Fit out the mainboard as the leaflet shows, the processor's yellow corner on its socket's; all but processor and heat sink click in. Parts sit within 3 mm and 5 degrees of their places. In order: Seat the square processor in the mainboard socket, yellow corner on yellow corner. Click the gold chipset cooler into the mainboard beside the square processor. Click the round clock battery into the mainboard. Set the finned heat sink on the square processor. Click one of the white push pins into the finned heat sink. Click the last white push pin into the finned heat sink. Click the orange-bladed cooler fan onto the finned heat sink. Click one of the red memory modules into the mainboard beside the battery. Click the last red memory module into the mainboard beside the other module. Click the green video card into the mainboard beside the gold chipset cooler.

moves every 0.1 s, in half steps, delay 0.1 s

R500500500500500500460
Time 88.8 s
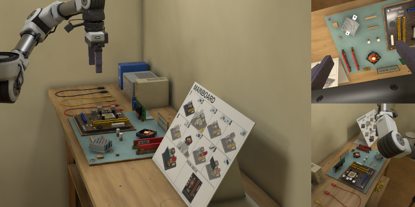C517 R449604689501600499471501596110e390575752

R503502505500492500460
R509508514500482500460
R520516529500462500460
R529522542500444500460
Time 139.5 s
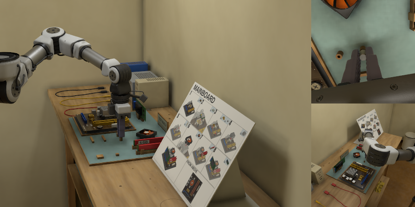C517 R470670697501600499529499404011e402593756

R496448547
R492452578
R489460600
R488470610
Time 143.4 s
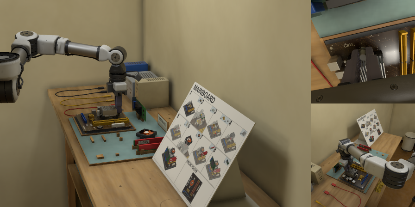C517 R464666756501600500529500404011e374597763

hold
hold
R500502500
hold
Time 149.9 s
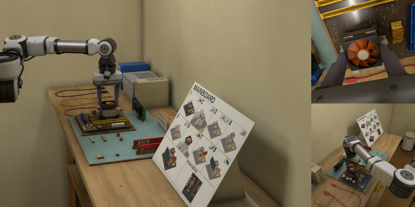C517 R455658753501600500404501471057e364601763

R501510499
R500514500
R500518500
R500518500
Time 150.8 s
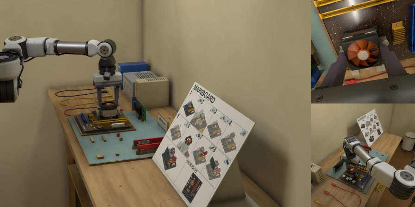C517 R454659753501600499404501471057e364602763

hold
R501502496
R501506496
R501510496
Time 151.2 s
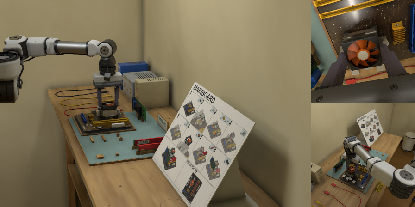C517 R455659753501600501404501471057e364602763

R502510494
R502512494
hold
hold
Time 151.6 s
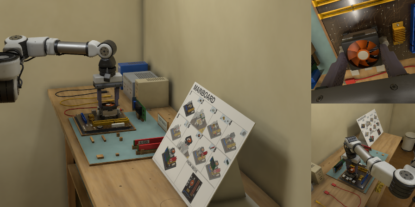C517 R454659753500600502404501471057e364602763

R503516497497500500500
R501524499500500500500
R501530499500500500500
R501534499
R501534499
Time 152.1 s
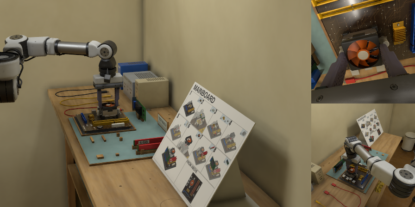C517 R455660753500600504404501471057e365601763

R501534499497500500500
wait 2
R501522499
R500510500
R500502500
R501496499e499506501
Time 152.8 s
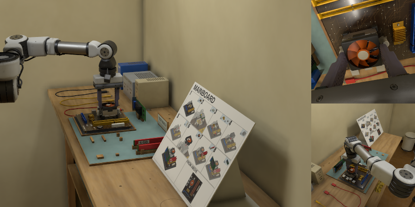C517 R455660753500600504404501471057e365601763

R501494499
hold
hold
R501494499499500499510
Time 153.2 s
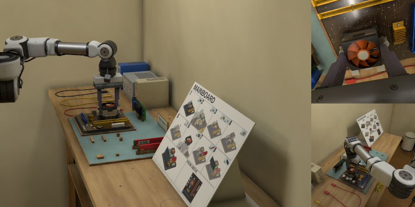C517 R455660753500600503404501471057e365602763

hold
hold
hold
hold
R499498501
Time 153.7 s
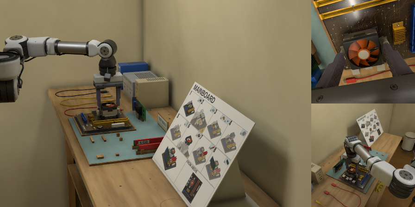C517 R455659753500600503404501471067e365602763

R499492501
R500486500
R500486500
R499490499
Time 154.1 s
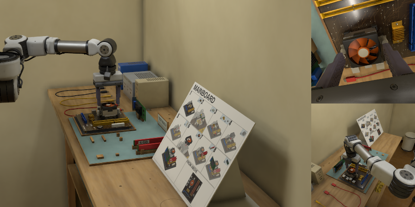C517 R455657753501600502404501471067e364601763

hold
R500500500
hold
hold
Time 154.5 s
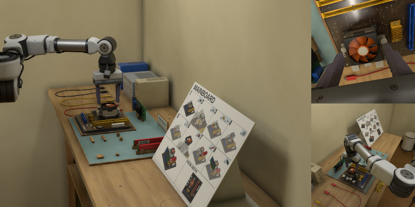C517 R455656753500600503404501471067e364601763

hold
R500482500500500500460
R501466496500502500460
R513464479500512500460
R526476459499526501500
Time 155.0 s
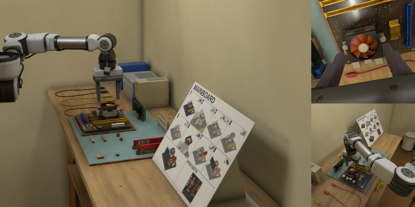C517 R455653753500600503404501471067e364599763

R541488432499544501464
R552494415500556500500
R558500404500562500500
R562504403500562500500
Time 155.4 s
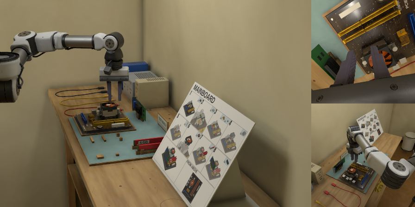C517 R464649738501600502400501504027e374598763

R564506401499562501500
R561508401497564500500
R561510401497564500500
R561512401499562499500
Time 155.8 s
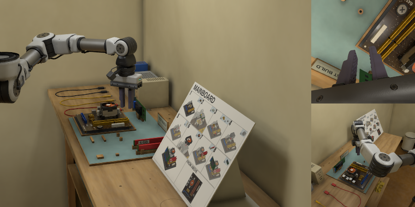C517 R474650720501600501409500542022e393599760

R561514401500562500500
R561516404500562500500
R561522404499562501500
R558526407499560501500
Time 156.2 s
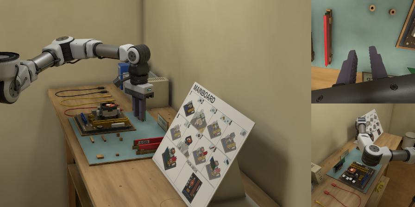C517 R488653698501600501440500580022e413601753

R549530421500552500500
R538534440499540499500
R521546468499522499500
R509552487
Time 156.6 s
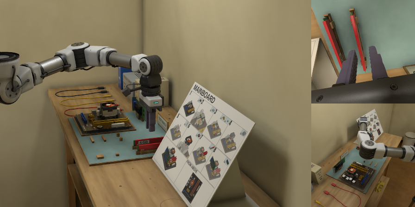C517 R497660683500600500470500595022e428605743

R501548499
R500536500
R499522501
hold
